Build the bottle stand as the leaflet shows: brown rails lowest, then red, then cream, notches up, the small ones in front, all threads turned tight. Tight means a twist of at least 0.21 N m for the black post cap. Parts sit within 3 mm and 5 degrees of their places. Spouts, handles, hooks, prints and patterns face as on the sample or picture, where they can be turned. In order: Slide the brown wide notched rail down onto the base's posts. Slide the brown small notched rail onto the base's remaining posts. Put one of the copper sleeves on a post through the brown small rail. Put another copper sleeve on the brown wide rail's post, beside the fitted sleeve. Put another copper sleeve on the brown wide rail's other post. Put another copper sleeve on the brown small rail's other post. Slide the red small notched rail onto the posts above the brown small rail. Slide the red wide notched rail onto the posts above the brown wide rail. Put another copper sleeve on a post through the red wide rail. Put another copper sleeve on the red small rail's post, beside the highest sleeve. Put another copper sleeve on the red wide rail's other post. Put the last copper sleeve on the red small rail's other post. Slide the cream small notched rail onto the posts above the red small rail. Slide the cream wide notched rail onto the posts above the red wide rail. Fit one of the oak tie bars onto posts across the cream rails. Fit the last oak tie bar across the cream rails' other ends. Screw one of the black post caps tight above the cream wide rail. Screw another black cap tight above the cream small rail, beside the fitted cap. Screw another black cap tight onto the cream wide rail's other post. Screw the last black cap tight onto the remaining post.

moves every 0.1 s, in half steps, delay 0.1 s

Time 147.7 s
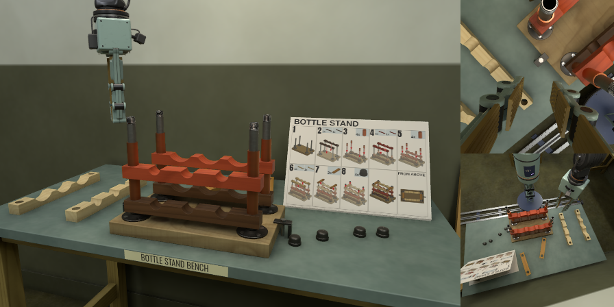C512 R421529493501600498544498410043e413354418

R472594541504470502500
R472594541504470502500
R472596541506470501500
R472594541506468501500
R472594541504468502500
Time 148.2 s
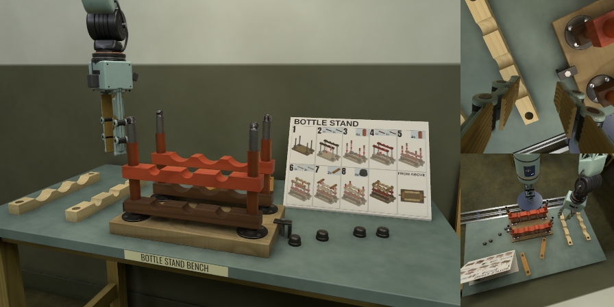C512 R413554504500600498568498427055e409374437

R470590543503466500500
R470586543506466501500
R474566540506468501500
R478544533504470502500
R482526525504472502500
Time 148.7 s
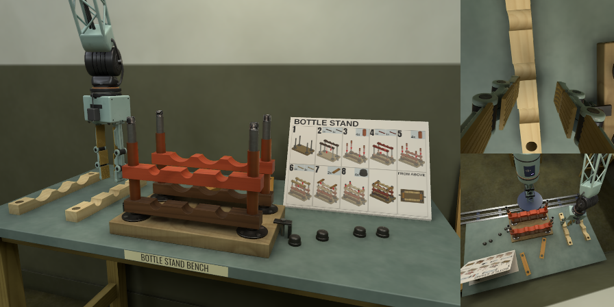C512 R406577516500600498588499452055e404395451

R487520519504478502500
R493518514503486500500
R496518508503492500500
R498512501
hold
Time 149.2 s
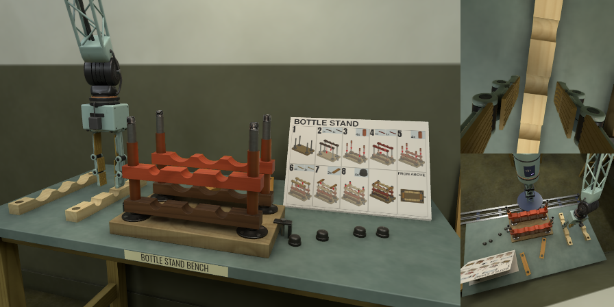C512 R403584521500600499595500469055e403401455

hold
R500514500
R500530500
R500544500
R500548500
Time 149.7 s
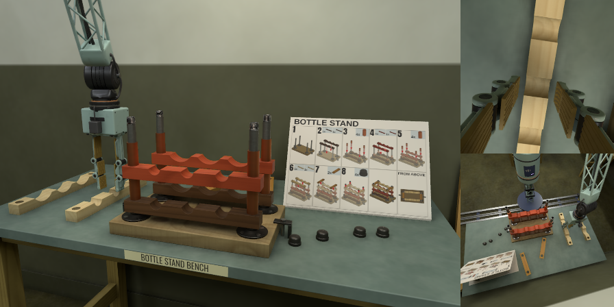C512 R403587520500600500595500469055e403404456

R500540500
R500524500502500499474
R500510500
hold
hold
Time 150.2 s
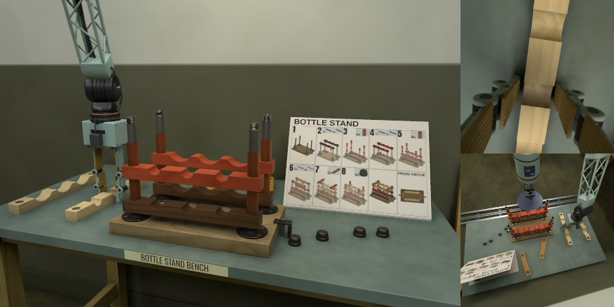C512 R402595520500600500595500469051e402410459

hold
R502504499500500500500
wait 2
R500488500
R500470500
R502438499
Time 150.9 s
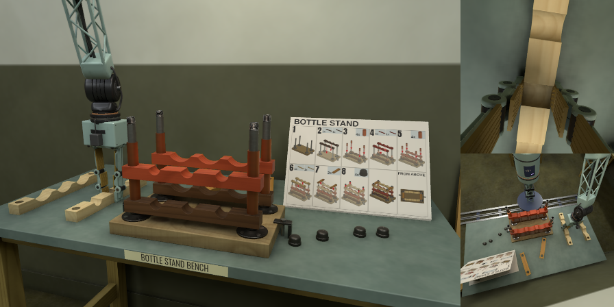C512 R403594521500600500595500469040e402408458

R503412497498502501500
R508394494498506501500
R514392489497512500500
R522396479497518500500
R531398474497524500500
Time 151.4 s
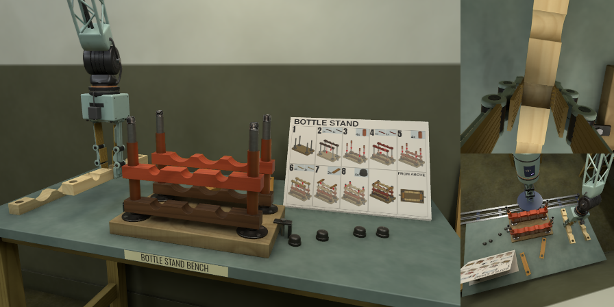C512 R405569518500600501593500463040e405387447

R537400469497530500500
R538402468497532500500
R534402469497530500500
R530398473497528500500
R523394478497524500500
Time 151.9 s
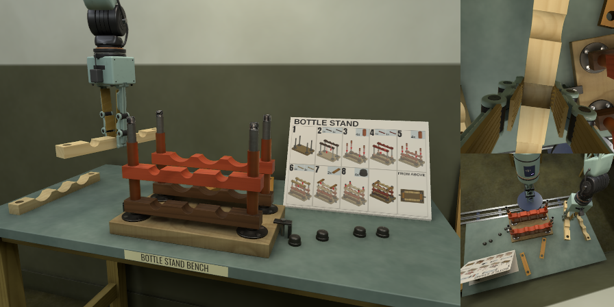C512 R413545511500600501581501441040e409370434

R522394482497522500500
R528398477497526500500
R537408469497530500500
R551426458497532500500
R560448447497536500500
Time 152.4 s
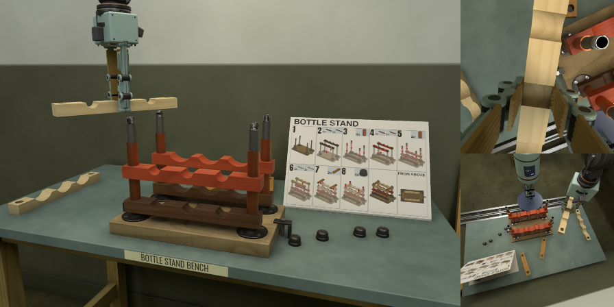C512 R421518504500600501563501423040e413353417

R568466441497536500500
R571476438497536500500
R573488437497536500500
R573496434496536498500
R574500433497536497500
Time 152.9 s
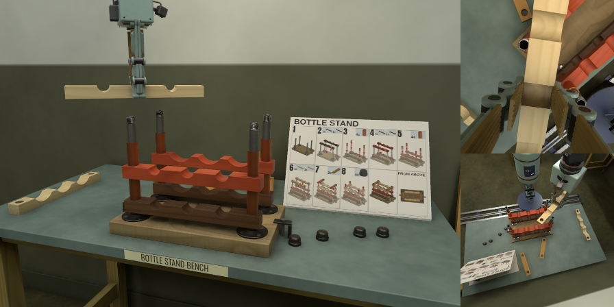C512 R439509488499600501534501406040e422344404

R576502435497538497500
R576506435497538497500
R576506435496536498500
R574508433496536498500
R574512436499534498500
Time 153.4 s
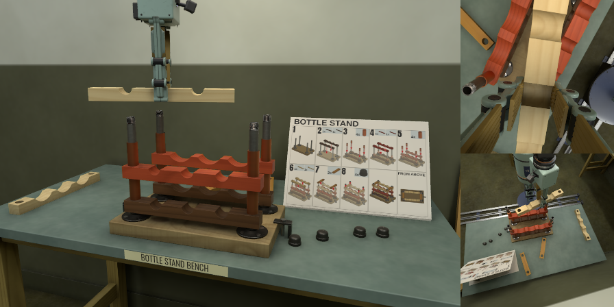C512 R461511469499600501495501400040e435339393

R565514444499530498500
R551514455497524497500
R531516472497516497500
R517514486497508497500
R506508495
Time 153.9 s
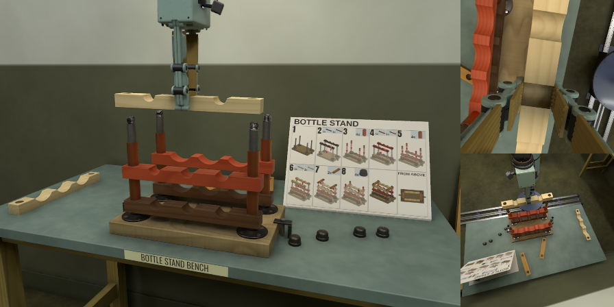C512 R475514457499600501473501404040e442338389

R502502499
hold
hold
R500512500
R500524500
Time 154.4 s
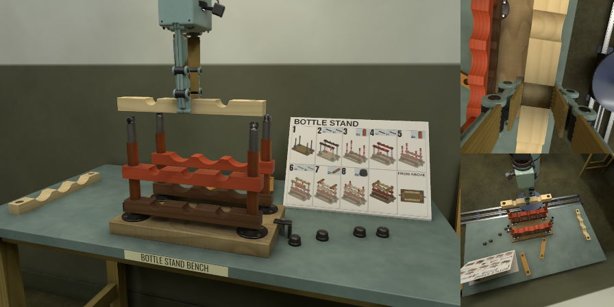C512 R475516456500600500472500404040e442339390

R500526500500502500500
R499516498
hold
R500500500
hold
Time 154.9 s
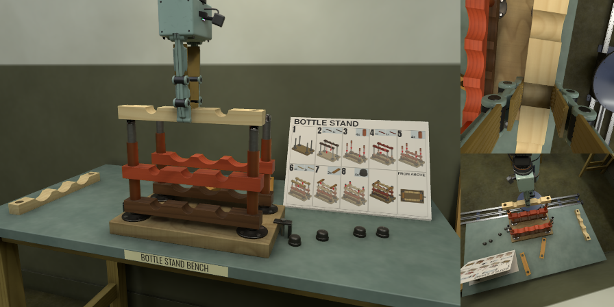C512 R475521456500600500472500404040e444341393

hold
R501508502
R500522500
R500540500
R500550500
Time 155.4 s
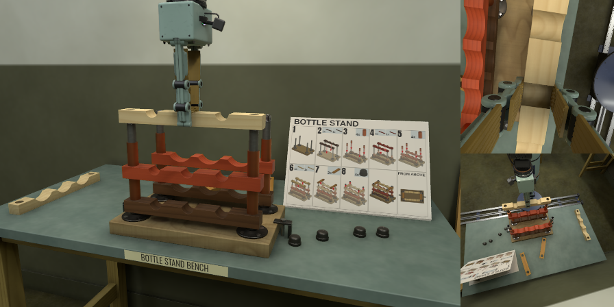C512 R475526456500600500472500404040e446344396

R500548500
R499540498
R500526500
R500516500500500500515
R500508500
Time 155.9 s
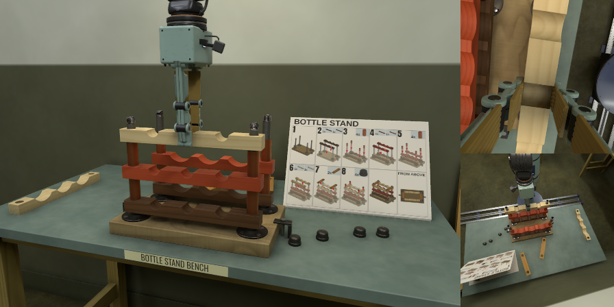C512 R475535456500600500472500404040e448349402

hold
hold
hold
hold
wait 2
R500484500
